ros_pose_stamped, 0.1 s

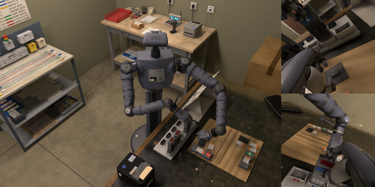R 409 208 1022, -14 35 -93, 69 70 16, 21, tips 16 26 124, 25 62 125, 7 62 125, -10 43 55, -22 42 51. L 508 313 897, -5 2 -100, 50 87 0, 14, tips 17 -26 106, 17 -68 108, 7 -43 74, -10 -40 66, -21 -39 59. Base. Camera 1597 -163 2362, -75 2 -66, 6 100 -4
right_pose: {position: {x: 0.4086, y: 0.2081, z: 1.0224}, orientation: {x: -0.360, y: -0.913, z: -0.139, w: 0.130}}
right_gripper: {position: 0.0209}
right_thumb: {thumb_x: 0.0157, thumb_y: 0.0264, thumb_z: 0.1244}
right_index: {index_x: 0.0246, index_y: 0.0621, index_z: 0.1255}
right_middle: {middle_x: 0.0066, middle_y: 0.0624, middle_z: 0.1252}
right_ring: {ring_x: -0.0100, ring_y: 0.0428, ring_z: 0.0555}
right_little: {little_x: -0.0220, little_y: 0.0419, little_z: 0.0507}
left_pose: {position: {x: 0.5080, y: 0.3132, z: 0.8971}, orientation: {x: -0.259, y: -0.965, z: -0.005, w: 0.026}}
left_gripper: {position: 0.0143}
left_thumb: {thumb_x: 0.0174, thumb_y: -0.0262, thumb_z: 0.1064}
left_index: {index_x: 0.0171, index_y: -0.0678, index_z: 0.1077}
left_middle: {middle_x: 0.0066, middle_y: -0.0431, middle_z: 0.0738}
left_ring: {ring_x: -0.0098, ring_y: -0.0399, ring_z: 0.0658}
left_little: {little_x: -0.0210, little_y: -0.0393, little_z: 0.0594}
base: {forward: 0.0000, left: 0.0000, turn_left: 0.000}

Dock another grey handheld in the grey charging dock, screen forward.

right_pose: {position: {x: 0.4094, y: 0.2104, z: 1.0228}, orientation: {x: -0.362, y: -0.914, z: -0.130, w: 0.128}}
right_gripper: {position: 0.0063}
right_thumb: {thumb_x: 0.0212, thumb_y: 0.0647, thumb_z: 0.1073}
right_index: {index_x: 0.0207, index_y: 0.0419, index_z: 0.1174}
right_middle: {middle_x: 0.0052, middle_y: 0.0441, middle_z: 0.1162}
right_ring: {ring_x: -0.0101, ring_y: 0.0430, ring_z: 0.0552}
right_little: {little_x: -0.0216, little_y: 0.0418, little_z: 0.0507}
left_pose: {position: {x: 0.5079, y: 0.3129, z: 0.8973}, orientation: {x: -0.259, y: -0.965, z: -0.005, w: 0.026}}
left_gripper: {position: 0.0146}
left_thumb: {thumb_x: 0.0174, thumb_y: -0.0261, thumb_z: 0.1064}
left_index: {index_x: 0.0170, index_y: -0.0679, index_z: 0.1077}
left_middle: {middle_x: 0.0066, middle_y: -0.0439, middle_z: 0.0730}
left_ring: {ring_x: -0.0099, ring_y: -0.0398, ring_z: 0.0658}
left_little: {little_x: -0.0214, little_y: -0.0393, little_z: 0.0588}
